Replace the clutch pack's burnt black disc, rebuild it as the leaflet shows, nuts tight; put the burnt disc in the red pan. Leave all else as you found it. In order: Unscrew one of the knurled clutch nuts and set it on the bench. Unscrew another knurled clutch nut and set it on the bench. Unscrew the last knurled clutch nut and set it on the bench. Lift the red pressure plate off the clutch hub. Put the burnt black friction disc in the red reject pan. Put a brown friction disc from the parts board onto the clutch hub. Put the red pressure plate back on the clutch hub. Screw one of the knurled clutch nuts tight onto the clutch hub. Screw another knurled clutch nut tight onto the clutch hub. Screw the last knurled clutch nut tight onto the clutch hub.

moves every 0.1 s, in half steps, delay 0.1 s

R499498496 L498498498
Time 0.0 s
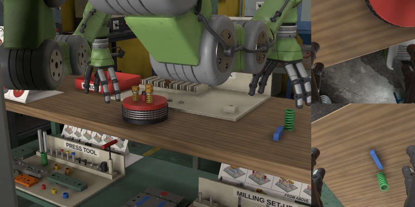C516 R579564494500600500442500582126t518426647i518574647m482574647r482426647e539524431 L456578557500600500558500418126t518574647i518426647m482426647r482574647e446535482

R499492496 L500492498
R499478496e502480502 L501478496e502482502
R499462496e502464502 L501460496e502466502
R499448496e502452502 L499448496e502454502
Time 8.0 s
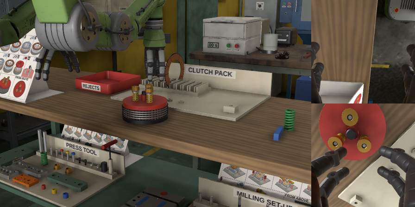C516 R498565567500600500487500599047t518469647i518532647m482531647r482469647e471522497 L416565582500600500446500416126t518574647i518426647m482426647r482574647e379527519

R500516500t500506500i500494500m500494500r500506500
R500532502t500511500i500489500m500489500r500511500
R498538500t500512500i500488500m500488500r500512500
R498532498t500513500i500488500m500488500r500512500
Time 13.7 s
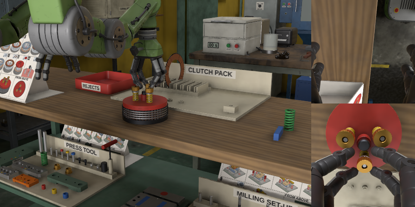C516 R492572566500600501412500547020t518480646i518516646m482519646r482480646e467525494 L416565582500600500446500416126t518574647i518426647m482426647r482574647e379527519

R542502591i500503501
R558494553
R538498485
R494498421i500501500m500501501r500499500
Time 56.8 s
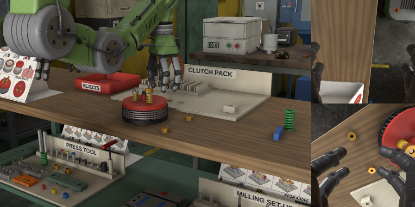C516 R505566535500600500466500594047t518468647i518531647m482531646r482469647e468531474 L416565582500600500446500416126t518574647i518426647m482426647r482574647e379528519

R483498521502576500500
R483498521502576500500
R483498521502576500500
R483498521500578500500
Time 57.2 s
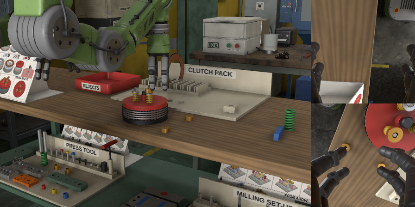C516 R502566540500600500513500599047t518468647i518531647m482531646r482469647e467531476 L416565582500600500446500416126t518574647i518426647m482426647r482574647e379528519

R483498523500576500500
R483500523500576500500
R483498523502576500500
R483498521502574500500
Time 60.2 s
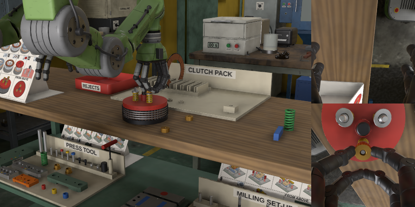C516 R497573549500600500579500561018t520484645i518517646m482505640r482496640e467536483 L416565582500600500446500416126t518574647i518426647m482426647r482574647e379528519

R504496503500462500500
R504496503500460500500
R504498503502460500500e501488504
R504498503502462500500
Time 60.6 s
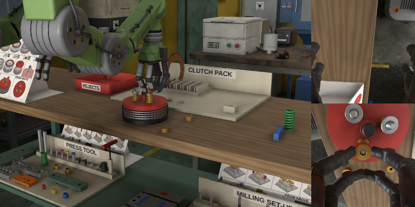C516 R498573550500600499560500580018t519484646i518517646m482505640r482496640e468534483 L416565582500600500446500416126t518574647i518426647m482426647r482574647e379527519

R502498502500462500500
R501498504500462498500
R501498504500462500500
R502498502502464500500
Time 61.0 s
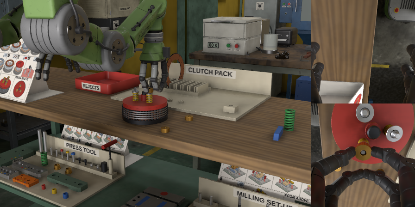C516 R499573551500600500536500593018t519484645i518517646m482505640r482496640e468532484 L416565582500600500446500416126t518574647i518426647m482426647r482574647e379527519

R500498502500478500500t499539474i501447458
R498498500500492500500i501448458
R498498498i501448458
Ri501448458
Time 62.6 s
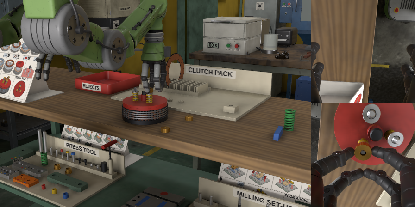C516 R499573552500600500529500596023t518481646i518520646m482507641r482493641e468532484 L416565582500600500446500416126t518574647i518426647m482426647r482574647e379527519

R499498494500526500500
R497498493500526500500i500497499
R504498493500524500500
R530498492
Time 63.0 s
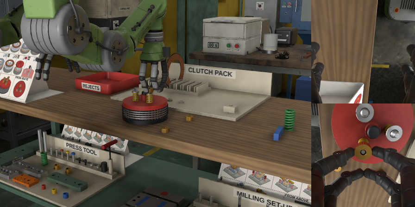C516 R499573551500600500546500589023t518481646i518520646m482507641r482493641e468533484 L416565582500600500446500416126t518574647i518426647m482426647r482574647e379527519

R556498487t500502499
R539498471i500498500
R492500461t501500500i500501501m500505502r500495502
R432498492500500498500t500498501i500502501m500508503r500491503
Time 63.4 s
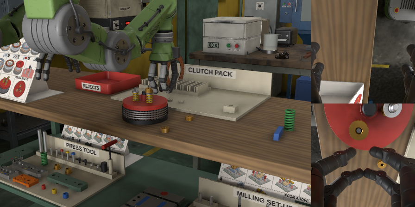C516 R505573546500600500548500588019t518483645i518517645m482508641r482493642e470533481 L416565583500600500446500416126t518574647i518426647m482426647r482574647e379527519

R401496534m500510504r500490504
R432498559t500498501r500491504
R487502552i500489498m500505502r500495502e509484543 Le502502502
R557498510i500496499
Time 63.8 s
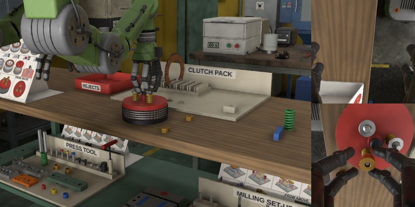C516 R493573555501600499548500588024t519481646i518521646m482517645r482482646e466533486 L416565582500600500446500416126t518574647i518426647m482426647r482574647e379527519

R594498460i500499500m500502501
R569498435
R514498444t498509498
R441500488t499502499r500499500
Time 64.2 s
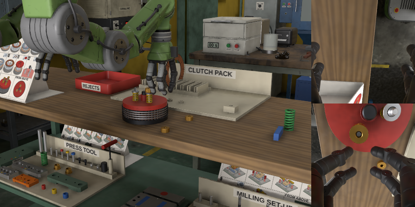C516 R504573546500600500548500588024t519480647i518520646m482519646r482481646e469533481 L416565582500600500446500416126t518574647i518426647m482426647r482574647e379527519

R402498537
R430498561m500501500
R483502554
R557496510
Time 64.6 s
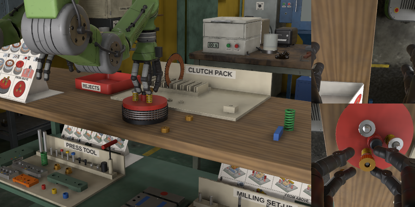C516 R493573555501600499548500588025t518480646i518521647m482520646r482480646e466533486 L416565582500600500446500416126t518574647i518426647m482426647r482574647e379528519

R596498459t500500501
R571498433r500502500
R514498442t499509498
R441500490t500502499
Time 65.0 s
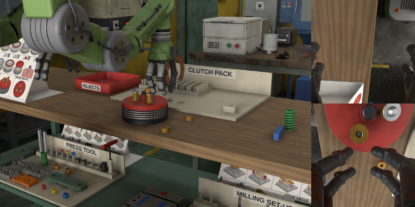C516 R504572546500600500548500588024t518480647i518520646m482520646r482480646e469534481 L416565582500600500446500416126t518574647i518426647m482426647r482574647e379527519

R402498539500500500500
R430498561
R483502554i500490498
R558498508
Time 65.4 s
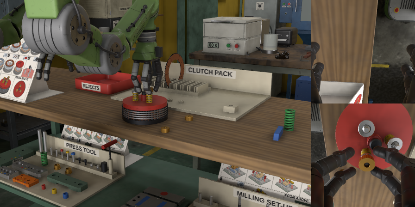C516 R493573555500600500548500588025t518480646i518521647m482520646r482480647e467534487 L416565583500600500446500416126t518574647i518426647m482426647r482574647e379528519

R596498459i500499500
R571498433t500501500
R514496442t499509498
R441500490t500502500
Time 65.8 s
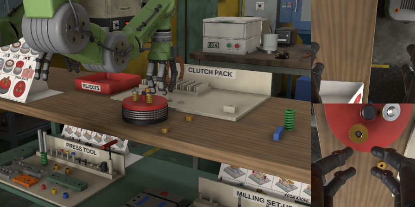C516 R504572546500600501548500588024t519480647i518520647m482520646r482480647e470534481 L416565582500600500446500416126t518574647i518426647m482426647r482574647e379527519

R400498538
R430498561
R474502558i500490498
R507498534i500496499
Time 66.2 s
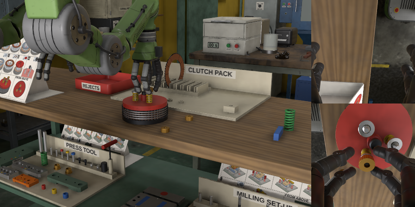C516 R493572555500600500548500588025t518480647i518521647m482520646r482479647e466534487 L416565583500600500446500416126t518574647i518426647m482426647r482574647e379528519

R508498510i500499500r500501500
Ri500501500r500508498
Rr500510498
R509498496r500510498
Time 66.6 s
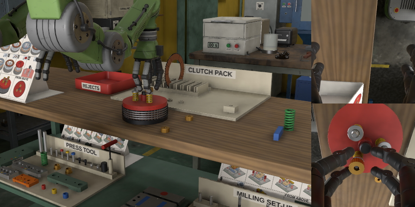C516 R494572556500600500548500588023t518480647i518519646m482520646r482474648e467533488 L416565582500600500446500416126t518574647i518426647m482426647r482574647e379528519

R550498474r500511498
R588498449r500511497
R566498436r500503499
R511500445t499509497r500498500
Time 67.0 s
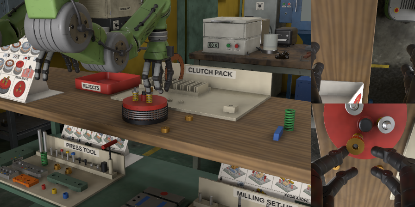C516 R505572549500600500548500588025t519478647i518520646m482520646r482485645e471534484 L415565583501600500446500416126t518574647i518426647m482426647r482574647e379528519

R439502487t500502499r500496501
R403498535
R432496559r500498501
R485500552i500490498
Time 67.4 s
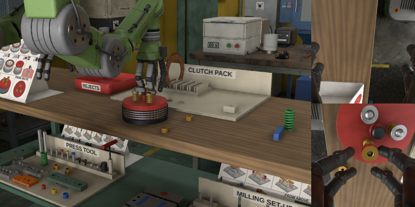C516 R493572552500600500548500588027t519481646i518523647m482520646r482481646e466535484 L416565582500600500446500416126t518574647i518426647m482426647r482574647e379528519

R558498508
R596500459i500499500
R569498435
R514498444t498509498
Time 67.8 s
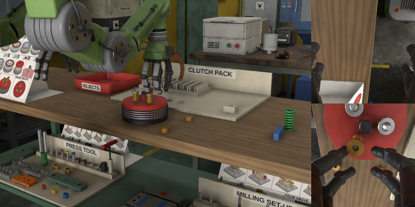C516 R505572549500600500548500588026t519478647i518520647m482520646r482480647e471534484 L415565583501600500446500416126t518574647i518426647m482426647r482574647e379527519

R441500490t499502500
R402498537
R430498561
R483502554i500490498
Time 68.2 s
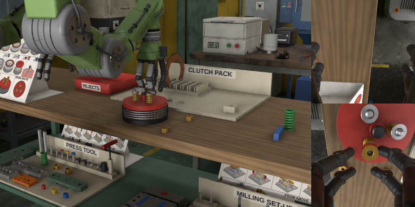C516 R493572552500600500548500588027t518480647i518524647m482520646r482480647e466536485 L416565582500600500446500416126t518574647i518426647m482426647r482574647e379528519

R558496508i500496499
R596498459
R571498433
R516498442t499509498
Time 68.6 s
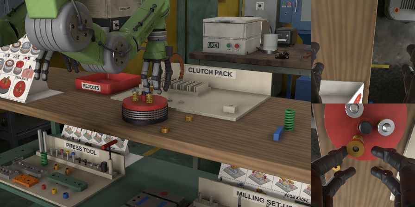C516 R505572549500600500548500588026t518478647i518520647m482520646r482480647e471535484 L415565583501600500446500416126t518574647i518426647m482426647r482574647e379527519

R441502488t500502499
R400498538
R430496561
R483500554i500490498
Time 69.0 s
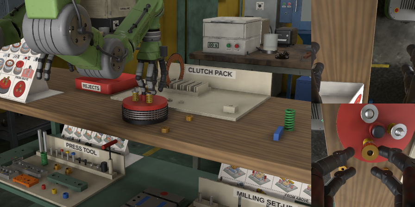C516 R494572551500600501548499588029t518480646i518526648m482520646r482480647e467536482 L417565582500600500446500416126t518574647i518426647m482426647r482574647e379527519

R558498508
R596498459i500499500
R571498433
R514498442t499509498
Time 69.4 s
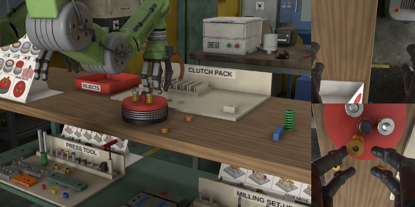C516 R505572549500600500548500588025t519478647i518520647m482520646r482480647e471535484 L415565583501600500446500416126t518574647i518426647m482426647r482574647e379527519

R439502487t500502500
R400498538
R430498561
R483500554i500490498
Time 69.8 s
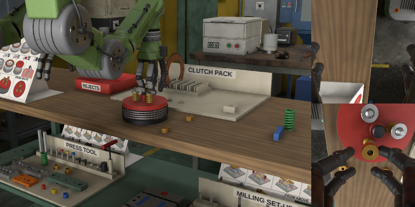C516 R493572552500600500548500588027t519480647i518523647m482520646r482480647e466536485 L416565582500600500446500416126t518574647i518426647m482426647r482574647e379528519

R558496508
R596498459
R569498435
R514498442t498510498
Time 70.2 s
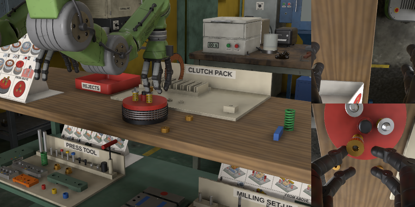C516 R505572549500600500548500588026t519478647i518520647m482520646r482480647e471536484 L415565583501600500446500416126t518574647i518426647m482426647r482574647e379527519

R441500488t499502499
R400498538
R430498563t500499500
R476502554
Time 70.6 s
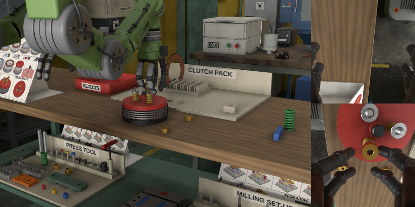C516 R493572552500600500548500588027t518480646i518523647m482520646r482480647e466537485 L416565582500600500446500416126t518574647i518426647m482426647r482574647e379528519

R524498511
R540498467
R531498461
R515498479
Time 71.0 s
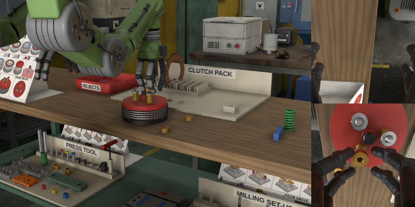C516 R498572551500600500548500588025t518479647i518520647m482520646r482480647e468537485 L416565583500600500446500416126t518574647i518426647m482426647r482574647e379527519

hold
hold
hold
hold
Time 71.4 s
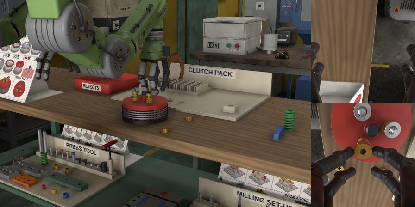C516 R498572551500600500548500588025t518480647i518521647m482520646r482480647e468537485 L416565582500600500446500416126t518574647i518426647m482426647r482574647e379528519

R498498498
R498498498
hold
hold
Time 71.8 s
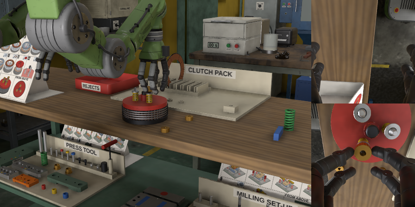C516 R498572551500600500548500588025t518480647i518520647m482520646r482480647e468537485 L416565582500600500446500416126t518574647i518426647m482426647r482574647e379528519

hold
R532496494
R558496488
R539496471
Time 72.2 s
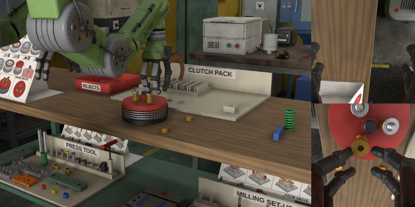C516 R504572550500600500548500588025t518479647i518520647m482520646r482480647e471536486 L416565582500600500446500416126t518574647i518426647m482426647r482574647e379528519

R490500461
R432498492
R403496535
R434498560
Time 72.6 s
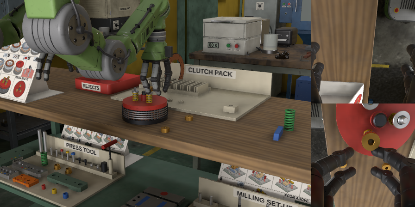C516 R496571549500600501548499588033t518480647i518529649m482520646r482480647e467537483 L416565582500600500446500416126t518574647i518426647m482426647r482574647e379527519

R487500552i500490498
R560498508i500497499
R596498461
R569498435
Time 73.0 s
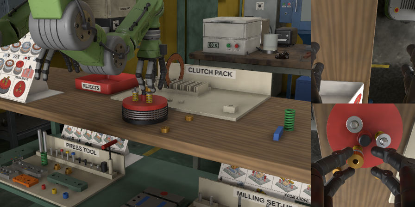C516 R501572552500600499548501588032t519471648i518520646m482520646r482479647e471536487 L415565583501600499446500416126t518574647i518426647m482426647r482574647e379528519

R510498443t499510498
R439500489t500503499
R402498539t500501500
R432496561
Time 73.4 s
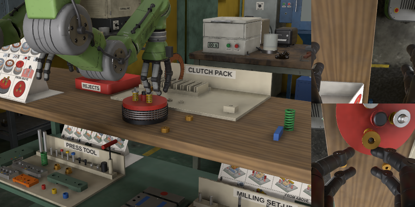C516 R496571549500600501548499588032t518481646i518528648m482520646r482480647e467537483 L417565582500600500446500416126t518574647i518426647m482426647r482574647e379527519

R481500553t500499500i500491498
R524498511
R540498467i500499500
R531500461
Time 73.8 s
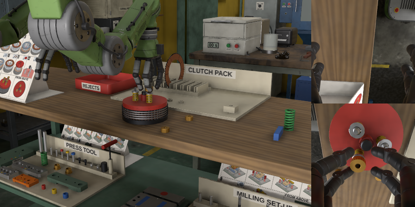C516 R496571553500600500548500588024t518480646i518520646m482520646r482479647e468536487 L415565583500600500446500416126t518574647i518426647m482426647r482574647e379528519

hold
R501498494
R498498500
hold
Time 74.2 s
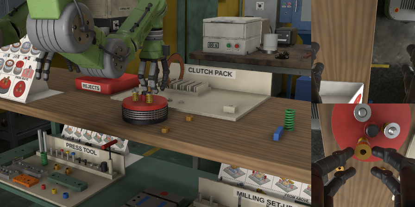C516 R498571551500600500548500588025t518480646i518520647m482520646r482480647e468537485 L416565582500600500446500416126t518574647i518426647m482426647r482574647e379528519

hold
hold
hold
R501498496t500501500i500498500m500499500r500502500
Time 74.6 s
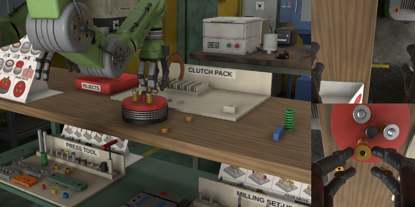C516 R498571551500600500548500588025t518480646i518520647m482520646r482480647e468537485 L416565583500600500446500416126t518574647i518426647m482426647r482574647e379528519

Rt500504500i500495500m500496500r500505500
R500498498r500505500
Rt500499500i500500499m500496500r500505500
Rt500499500i500500499m500496500r500505500
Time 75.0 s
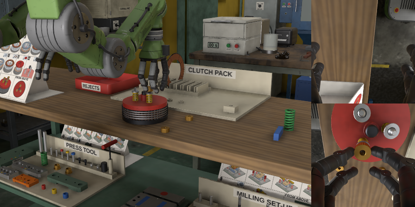C516 R498571551500600500548500588023t518480647i518519647m482517646r482485647e468536485 L416565582500600500446500416126t518574647i518426647m482426647r482574647e379528519

Rm500496501
R501496496t500506499i500492498m500496499r500505498
Rt500510497i500486496m500491496r500510495
R498494498t500513495i500481493m500486493r500514493
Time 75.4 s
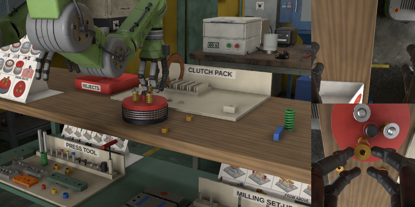C516 R498571551500600500548500588021t518481647i518518646m482511645r482491645e469536485 L416565582500600500446500416126t518574647i518426647m482426647r482574647e379528519

R498494498m500489494
R498494498t500513495i500481493m500492496
R500494498
R500492498t500512496
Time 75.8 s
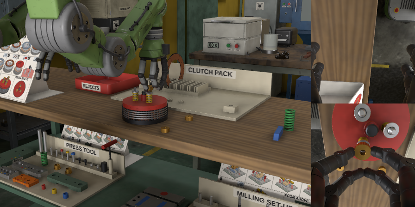C516 R498570551500600500548500588020t518482646i518518646m482507643r482495643e469536485 L416565582500600500446500416126t518574647i518426647m482426647r482574647e379528519

R501488496
R510478490500490500500
R528468481500478500500
R558476465500458500500
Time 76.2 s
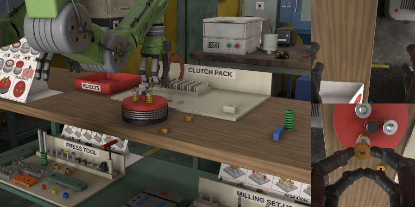C516 R500567550500600500544500590020t518481647i518517646m482507643r482495643e469534485 L416565582500600500446500416126t518574647i518426647m482426647r482574647e379528519

R584490452500438500500
R597502445500428500500
R597514445500430500500
R581542456500442500500
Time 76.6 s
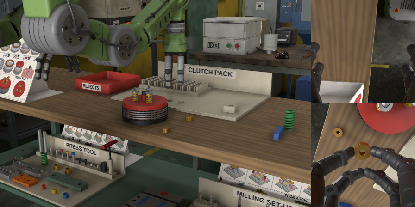C516 R517566541500600500502500600020t518481647i518517646m482507643r482495643e474529481 L416565582500600500446500416126t518574647i518426647m482426647r482574647e379528519

R558574467500458498500
R528596481500476498500
R508602491
R496588499
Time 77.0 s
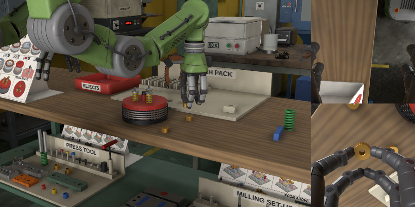C516 R528584535499600500476500597020t518481647i518517646m482507643r482495643e478537477 L416565582500600500446500416126t518574647i518426647m482426647r482574647e379528519

R496568499
R496546499
R496530499
R496516499
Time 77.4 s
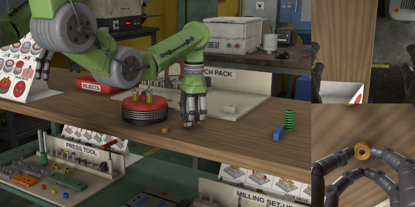C516 R528595535499600500476500597020t518481647i518517646m482507643r482495643e478541477 L416565582500600500446500416126t518574647i518426647m482426647r482574647e379528519

hold
hold
hold
R500500500
hold
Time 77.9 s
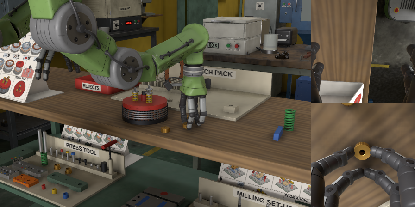C516 R528596535500600500476500597020t518481647i518517646m482507643r482495643e478541477 L416565582500600500446500416126t518574647i518426647m482426647r482574647e379528519

hold
hold
R498498498
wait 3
Ri500483493m500494497
